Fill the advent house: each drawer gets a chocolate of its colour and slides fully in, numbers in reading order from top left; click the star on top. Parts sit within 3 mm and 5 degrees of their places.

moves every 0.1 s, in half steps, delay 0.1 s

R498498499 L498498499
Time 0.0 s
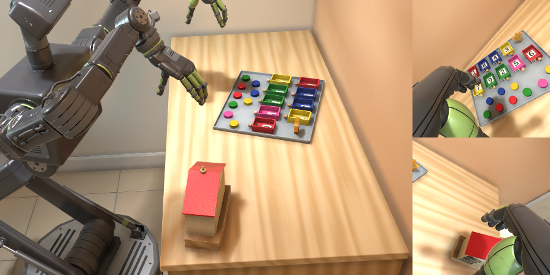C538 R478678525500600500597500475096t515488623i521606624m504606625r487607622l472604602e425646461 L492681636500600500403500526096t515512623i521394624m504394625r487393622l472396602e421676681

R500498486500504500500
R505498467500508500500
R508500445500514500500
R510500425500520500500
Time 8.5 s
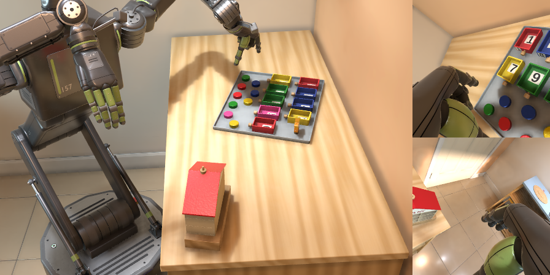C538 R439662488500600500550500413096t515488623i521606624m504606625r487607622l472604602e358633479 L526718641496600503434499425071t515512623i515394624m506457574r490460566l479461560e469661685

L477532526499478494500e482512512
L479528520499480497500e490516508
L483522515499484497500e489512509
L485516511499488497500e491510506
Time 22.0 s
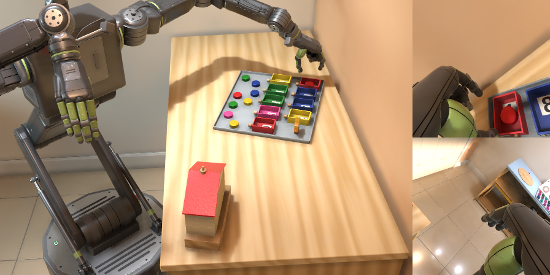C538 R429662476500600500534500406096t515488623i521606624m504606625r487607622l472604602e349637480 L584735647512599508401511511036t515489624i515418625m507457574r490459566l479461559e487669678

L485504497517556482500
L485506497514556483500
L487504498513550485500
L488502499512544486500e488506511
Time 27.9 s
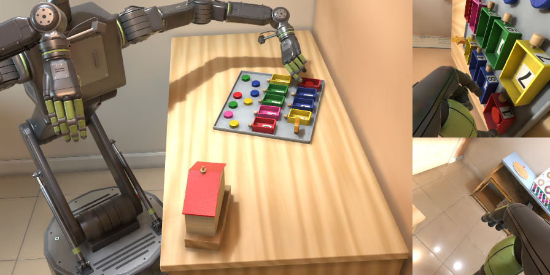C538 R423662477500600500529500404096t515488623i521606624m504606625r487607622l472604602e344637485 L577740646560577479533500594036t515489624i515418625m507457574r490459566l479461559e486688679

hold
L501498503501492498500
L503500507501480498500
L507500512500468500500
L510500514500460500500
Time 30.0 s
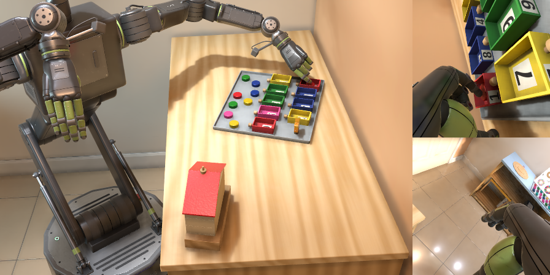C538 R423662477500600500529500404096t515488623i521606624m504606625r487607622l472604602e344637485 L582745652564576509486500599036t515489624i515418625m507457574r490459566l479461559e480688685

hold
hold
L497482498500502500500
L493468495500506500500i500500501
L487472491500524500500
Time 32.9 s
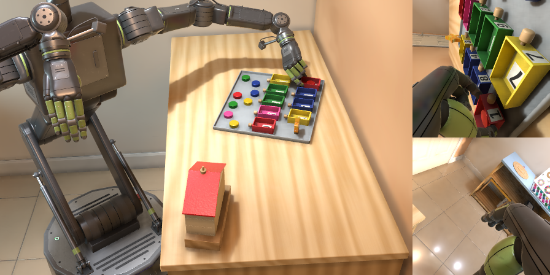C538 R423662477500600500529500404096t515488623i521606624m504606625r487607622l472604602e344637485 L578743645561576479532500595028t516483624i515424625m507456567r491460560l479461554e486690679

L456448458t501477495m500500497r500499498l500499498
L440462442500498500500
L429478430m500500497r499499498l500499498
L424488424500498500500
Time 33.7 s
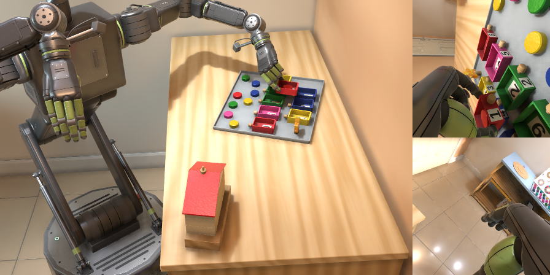C538 R423662477500600500529500404096t515488623i521606624m504606625r487607622l472604602e344637485 L550734617562577482529500596028t516483624i515424625m507455563r490458556l478459551e469685691

L427492423500498500500
L431492424500498500500
L435492424500496500500
L444492423
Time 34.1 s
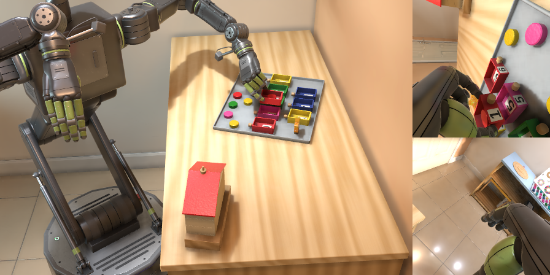C538 R423662477500600500529500404096t515488623i521606624m504606625r487607622l472604602e344637485 L535732601562576483527499596028t516483624i515424625m507455562r490458556l478459551e471676691

Re500500500 L452492421499498502500e541496479
L459492419e546518471
L464492417498496499500e555522462
L466492416498496499500e563518451
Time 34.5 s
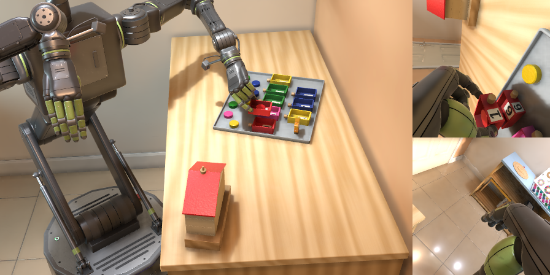C538 R423662477500600500529500404096t515488623i521606624m504606625r487607622l472604602e344637485 L525731584562577484526500597028t516483624i515424625m507455562r490458556l478459551e481677685

L466490416500496500500
L464490417500496500500
L460494420
L456492419497498501500
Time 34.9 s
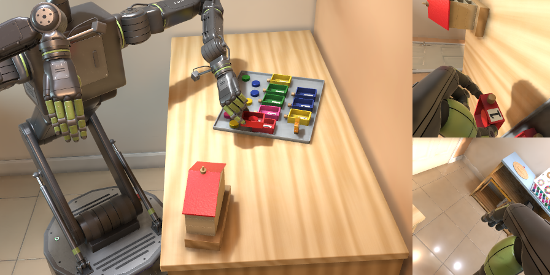C538 R423662477500600500529500404096t515488623i521606624m504606625r487607622l472604602e344636485 L518730566562577485524499597028t516483624i515424625m507455562r490458556l478459551e497677671

L452492421
L445492424498498499500
L437494425
L428494424500498500500e546476372
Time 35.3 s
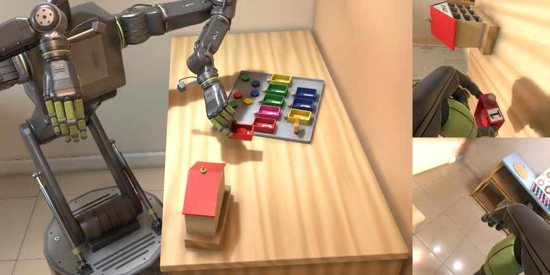C538 R423662477500600500529500404096t515488623i521606624m504606625r487607622l472604602e344636485 L506729550563577486522500597028t516483624i515424625m507455562r490458556l478459551e509673649

L423492421500496500500
L417490416
L409492416499498502500
L404492425499498502500e487490341
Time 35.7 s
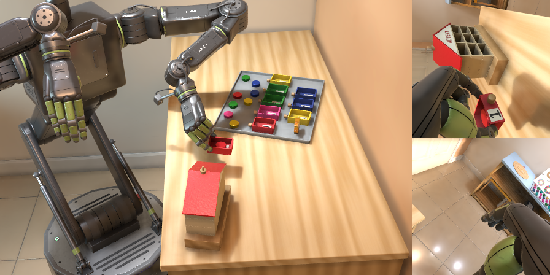C538 R423662477500600500529500404096t515488623i521606624m504606625r487607622l472604602e344636485 L489728532563577487520500598028t516483624i515424625m507455562r490458556l478459551e515670616

L403490433500498500500
L411490442500498500500
L424490445500498500500
L440490447498498499500
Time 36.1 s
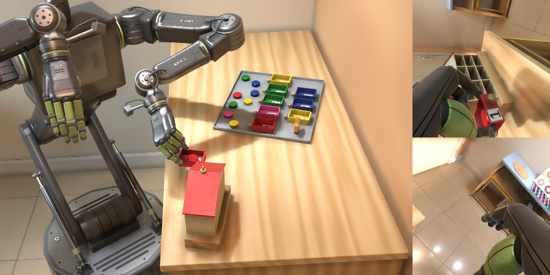C538 R423662476500600500529500404096t515488623i521606624m504606625r487607622l472604602e344636485 L470726519563577489518500598028t516483624i515424625m507455562r490458556l478459551e508669588

L452490443498498499500e458494423
L464490439500496500500
L477490438
L497492452
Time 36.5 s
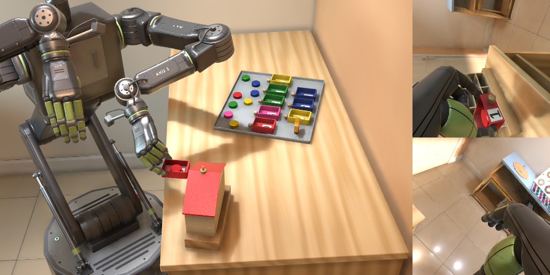C538 R423662476500600500529501404096t515488623i521606624m504606625r487607622l472604602e344636485 L462725505564576491515499599028t516483624i515424625m507455562r490458556l478459551e499669573

L514496473t500477495i503524494
L514496490
hold
hold
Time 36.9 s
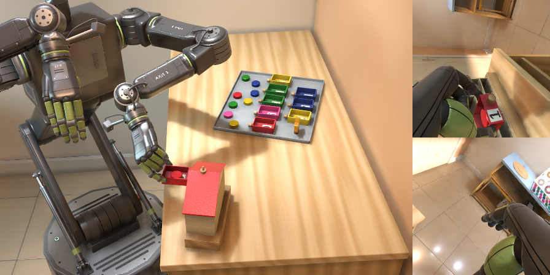C538 R423662477500600500529500404096t515488623i521606624m504606625r487607622l472604602e344636485 L464724501564577490516500599028t514483624i515424625m507455562r490458556l478459551e499669573

L501498503
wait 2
L502498504
L503500507
hold
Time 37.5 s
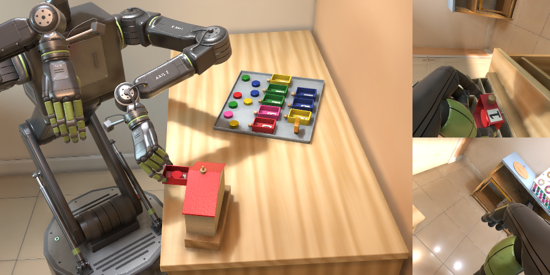C538 R423662476500600500529500404096t515488623i521606624m504606625r487607622l472604602e344636485 L465724502564577490516500599028t514483624i515424625m507455562r490458556l478459551e500669573

L501498503
hold
hold
L507496505498502499500
L515494506497504498500t503477495
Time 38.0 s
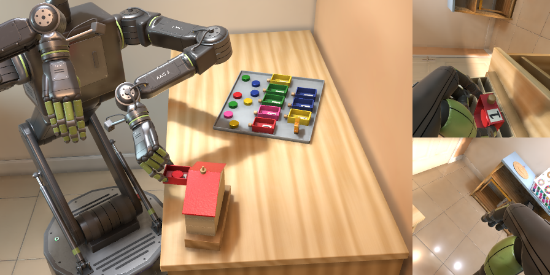C538 R423662476500600500529501404096t515488623i521606624m504606625r487607622l472604602e344636485 L465724502564576489516500599028t514483624i515424625m507455562r490458556l478459551e500669574

L518494505
L518496502
L516498499
L514498497
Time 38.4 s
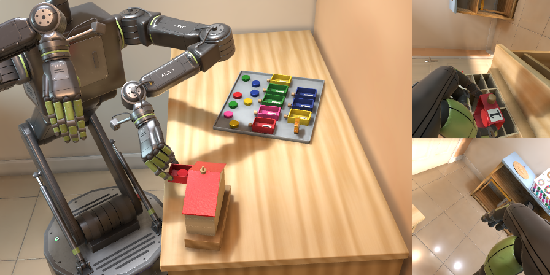C538 R423662477500600500529500404096t515488623i521606624m504606625r487607622l472604602e344636485 L469724502564576488517501598028t516483624i515424625m507455562r490458556l478459551e502669577

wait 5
L499498502
hold
hold
L518498498
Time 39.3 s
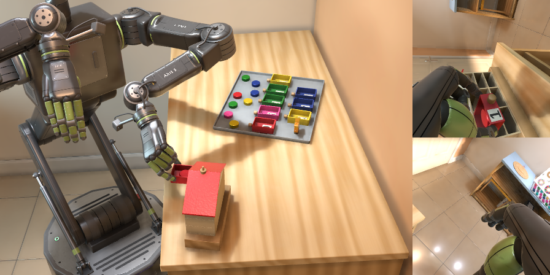C538 R423662477500600500529500404096t515488623i521606624m504606625r487607622l472604602e344636485 L470724502564576488518501598028t516483624i515424625m507455562r490458556l478459551e502669578

L535498495
L537500496e511494520
L528500498t501482497i502518497
L514498500t500494499i500506499
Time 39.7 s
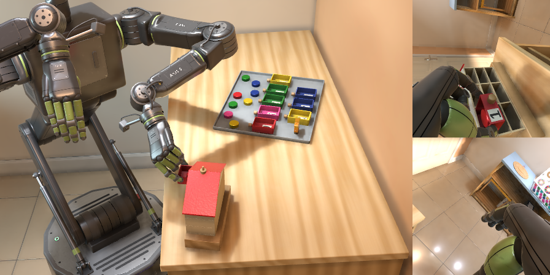C538 R423662477500600500529500404096t515488623i521606624m504606625r487607622l472604602e344636485 L476724500564576488517501598028t516483624i515424625m507455562r490458556l478459551e505668581

L504498501t500501500i500499500
Lt500503500i500497500
Lt500505500i500496500
Li500495500m500501505r500500503l500500503
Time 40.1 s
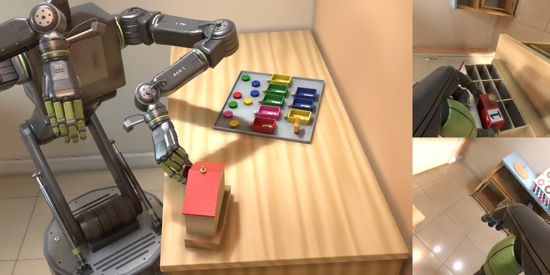C538 R423662477500600500529500404096t515488623i521606624m504606625r487607622l472604602e344636485 L478724500564576488517501598033t516487624i515421625m507455562r490458556l478459551e505668582

Li500497500m500501506r500501504l500501503
Lt499500500i500499500m500500507r500500505l501502506
L497498505m500500506r500501504l500501503
L483500508501500498500t500499500m500500505r500500503l500500503
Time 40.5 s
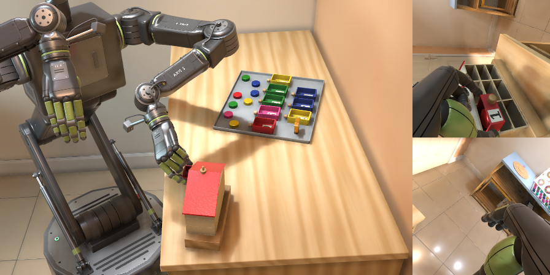C538 R423662477500600500529500404096t515488623i521606624m504606625r487607622l472604602e344636485 L477724500564576488517501598037t515489624i515418625m507456570r490458561l479460556e505668582

L469504513502502497500r500500502l500500502
L460506526502502494500r500500502
L461506539500500493500m500500501l500500501
L478504539499500494500r500501502l500500501
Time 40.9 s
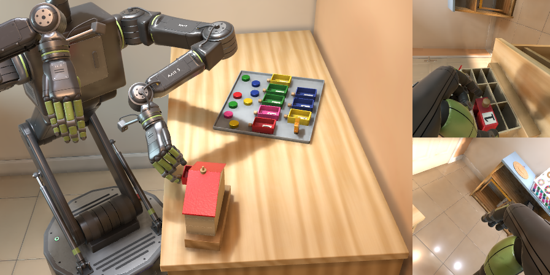C538 R423662476500600500529501404096t515488623i521606624m504606625r487607622l472604602e344636485 L471725504566574488518499598036t515489624i515418625m507456574r490459564l478460558e503669578

L500502529
L517498514
L525498503e509492518
L532498495l501501501e508490517
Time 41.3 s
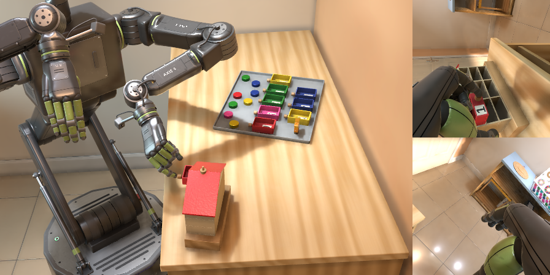C538 R423662477500600500529500404096t515488623i521606624m504606625r487607622l472604602e344637485 L472726509567573488518499598036t515489624i515418625m507456574r490460566l478460559e505669582

L533498494
L527496496
L517500500
L509498501
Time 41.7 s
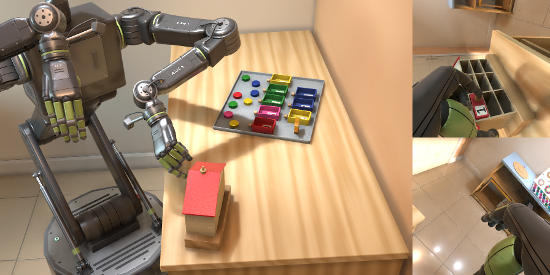C538 R423662477500600500529500404096t515488623i521606624m504606625r487607622l472604602e344637485 L478726508567573488518499598036t515489624i515418625m507456574r490460566l479461560e507668585

L502498501
L489496502
L477496506
L468496507
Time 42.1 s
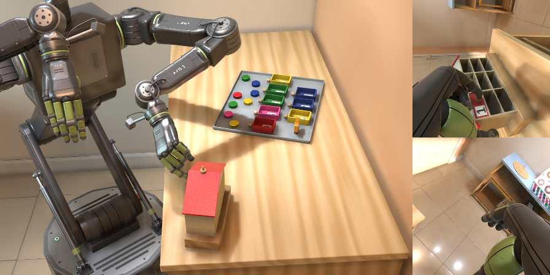C538 R423662477500600500529500404096t515488623i521606624m504606625r487607622l472604602e344637485 L477726508567573488518499598036t515489624i515418625m507456574r490460566l479461560e506668584

L471496507
L482496505
hold
hold
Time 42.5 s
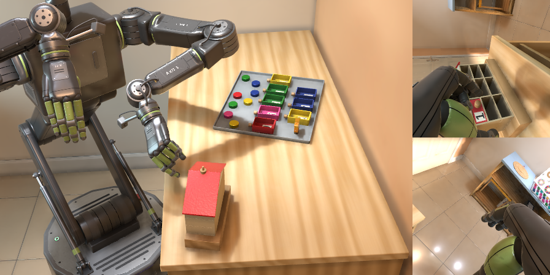C538 R423662477500600500529500404096t515488623i521606624m504606625r487607622l472604602e344637485 L472725509568573488518499598036t515489624i515418625m507456574r490460566l479461560e505669581

hold
L507500522501500503500t500495500i500505500
L518502544502502508500
L532506570503502514500t500495500i500505500
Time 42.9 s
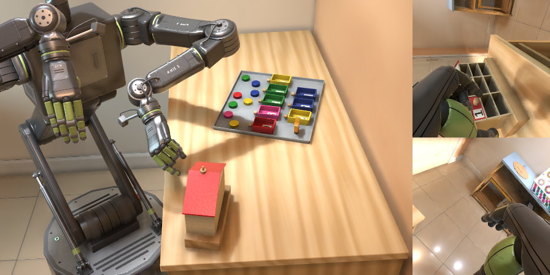C538 R423662476500600501529501404096t515488623i521606624m504606625r487607622l472604602e344637485 L474726513565575488519499598031t515485624i515422625m507456574r490460566l479461560e507669587

L544510588505502518500t500499500i500502500e542502619
L552514601505502521500t500492499i501509499m500500499r500500499l500499498e538500647
L556514606506502523500t500497500i500504500m499500500r499500500l500499500e522502666
L558512610506504523500t501490499i501510499m500500498r500500498l500500498e502506681
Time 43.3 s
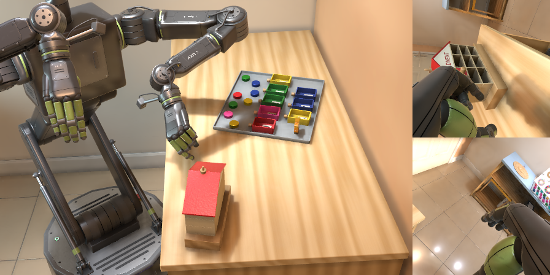C538 R423662477500600500529500404096t515488623i521606624m504606625r487607622l472604602e344637485 L484729533553584490521499598022t515479624i516429625m506456574r490460565l479461559e515670617

L560514611507504522500t500502501i500496501m500500501r500500501l500500501
L558514617507502522500m500500501
L555514622506502523500i499494500
L548514625506502523500
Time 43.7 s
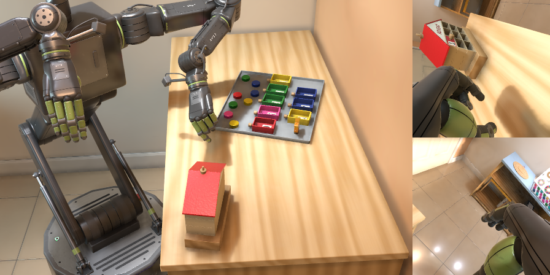C538 R423662477500600500529500404096t515488623i521606624m504606625r487607622l472604602e344636485 L496733558538592492524499597024t515481625i515425626m506456574r490460566l479461560e506674657

L541514625506502523500t500501500
L536514624507504522500e399530613
L537514622507504522500e405526585
L537516620507504524500e418522563
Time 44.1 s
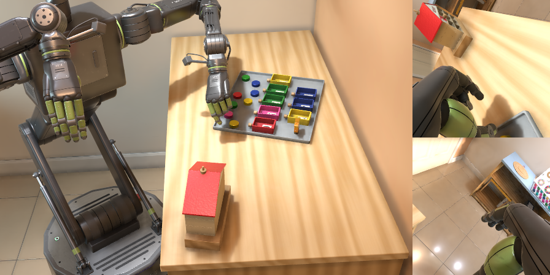C538 R423662477500600500529500404096t515488623i521606624m504606625r487607622l472604602e344637485 L504736585522597495525500597025t515481625i515425625m506456574r490460566l479461560e484680682

L539514616507504524500e433518544
L539514609507504522500
L536514600508504520500
L528510580508502517500
